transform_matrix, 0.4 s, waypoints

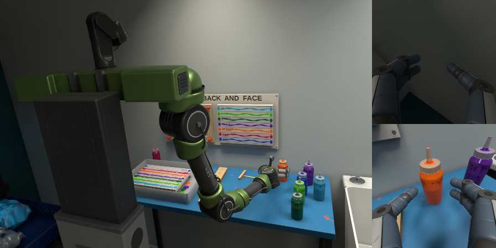R 716 -444 81, 87 -38 -30, -39 -92 2, 57, tips 0 -38 145, 12 37 146, -12 36 147. L 758 463 855, 80 29 53, 50 18 -85, 47, tips 0 32 145, 12 -32 146, -12 -32 147. Base. Camera -678 -573 805, 87 39 -30, 38 -92 -10
right matrix: 0.287 -0.392 0.874 0.716 -0.102 -0.920 -0.379 -0.444 0.953 0.020 -0.304 0.081; gripper: 0.057; thumb: 0.000 -0.038 0.145; index: 0.012 0.037 0.146; middle: -0.012 0.036 0.147
left matrix: 0.339 0.498 0.798 0.758 -0.941 0.182 0.286 0.463 -0.003 -0.848 0.530 0.855; gripper: 0.047; thumb: 0.000 0.032 0.145; index: 0.012 -0.032 0.146; middle: -0.012 -0.032 0.147
base: 0.000 0.000 0.000

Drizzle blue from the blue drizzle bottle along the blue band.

right matrix: 0.223 -0.729 0.647 0.680 -0.229 -0.684 -0.693 -0.456 0.948 0.006 -0.320 0.136; gripper: 0.063; thumb: 0.000 -0.041 0.145; index: 0.012 0.040 0.146; middle: -0.012 0.040 0.146
left matrix: 0.339 0.499 0.798 0.757 -0.941 0.181 0.286 0.465 -0.002 -0.848 0.531 0.855; gripper: 0.046; thumb: 0.000 0.032 0.146; index: 0.012 -0.031 0.146; middle: -0.012 -0.031 0.147
